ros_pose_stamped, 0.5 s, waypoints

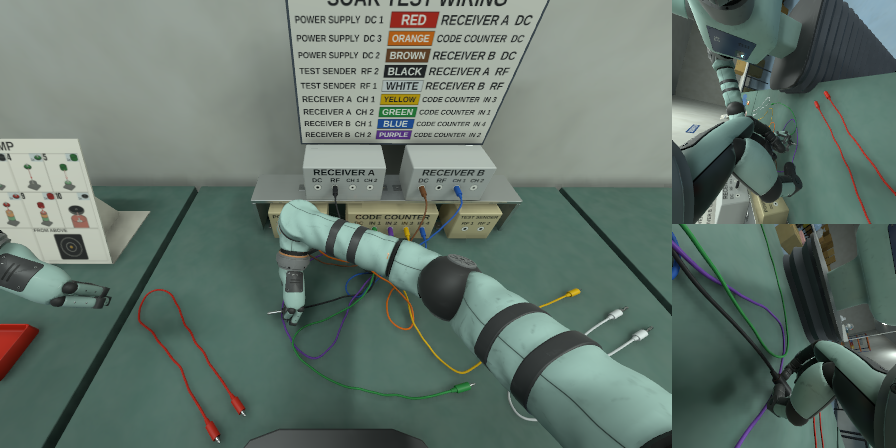R 388 105 19, -7 34 -94, -98 -19 0, 3, tips 15 27 90, 15 48 92, 6 37 53. L 334 354 200, 32 -12 -94, 34 94 -1, 8, tips 15 -25 90, 14 -55 92, 5 -36 62. Base. Head 0 39. Camera 152 3 554, 68 0 -73, 0 -100 0
right_pose: {position: {x: 0.3883, y: 0.1051, z: 0.0187}, orientation: {x: -0.758, y: 0.628, z: 0.136, w: 0.111}}
right_gripper: {position: 0.0027}
right_thumb: {thumb_x: 0.0151, thumb_y: 0.0274, thumb_z: 0.0903}
right_index: {index_x: 0.0153, index_y: 0.0480, index_z: 0.0917}
right_middle: {middle_x: 0.0057, middle_y: 0.0373, middle_z: 0.0529}
left_pose: {position: {x: 0.3339, y: 0.3537, z: 0.2001}, orientation: {x: 0.171, y: 0.969, z: -0.033, w: 0.173}}
left_gripper: {position: 0.0082}
left_thumb: {thumb_x: 0.0146, thumb_y: -0.0247, thumb_z: 0.0903}
left_index: {index_x: 0.0145, index_y: -0.0547, index_z: 0.0917}
left_middle: {middle_x: 0.0053, middle_y: -0.0365, middle_z: 0.0625}
base: {forward: 0.0000, left: 0.0000, turn_left: 0.000}
head: {pan: 0.000, tilt: 0.681}

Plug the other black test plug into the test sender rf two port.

right_pose: {position: {x: 0.3812, y: 0.0721, z: 0.0678}, orientation: {x: -0.687, y: 0.708, z: 0.115, w: 0.117}}
right_gripper: {position: 0.0000}
right_thumb: {thumb_x: 0.0179, thumb_y: 0.0487, thumb_z: 0.0782}
right_index: {index_x: 0.0200, index_y: 0.0278, index_z: 0.0769}
right_middle: {middle_x: 0.0057, middle_y: 0.0383, middle_z: 0.0525}
left_pose: {position: {x: 0.3337, y: 0.3535, z: 0.2003}, orientation: {x: 0.171, y: 0.969, z: -0.033, w: 0.173}}
left_gripper: {position: 0.0087}
left_thumb: {thumb_x: 0.0144, thumb_y: -0.0247, thumb_z: 0.0903}
left_index: {index_x: 0.0142, index_y: -0.0544, index_z: 0.0916}
left_middle: {middle_x: 0.0051, middle_y: -0.0370, middle_z: 0.0624}
base: {forward: 0.0000, left: -0.0001, turn_left: 0.000}
